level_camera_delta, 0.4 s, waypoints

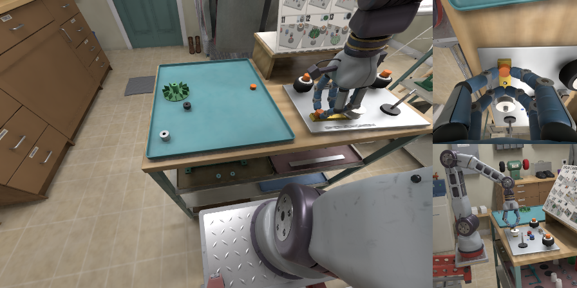R 310 268 311, 19 98 1, -8 1 100, 17, tips 19 -17 147, 18 16 147, -18 7 143, -18 -7 143. Base. Camera 317, 0 81 58, 100 0 0

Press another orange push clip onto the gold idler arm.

R500510500500500500484t500510497i500486495m500498499r500502498 B500500500
